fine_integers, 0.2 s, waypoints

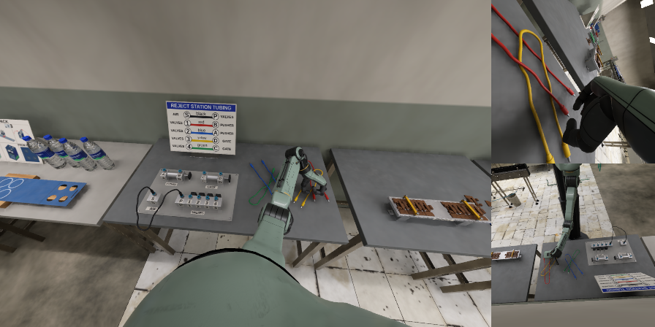R 463 -482 38, -39 11 -91, -35 -94 4, 11, tips 22 35 129, 23 78 131, 8 53 90, -14 49 80. Base. Head -15 48. Camera 106 -20 799, 65 -17 -74, -26 -97 0
46281,-48178,3760,-29896,5549,6401,1101,2238,3525,12878,2317,7817,13084,767,5255,8971,-1395,4855,8008,0,0,0,-2581,8361

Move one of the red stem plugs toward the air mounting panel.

45952,-49458,3144,-29979,4996,6398,1149,2248,3528,12885,2291,7802,13079,759,5276,8984,-1397,4856,7998,0,0,-4,-2578,8362
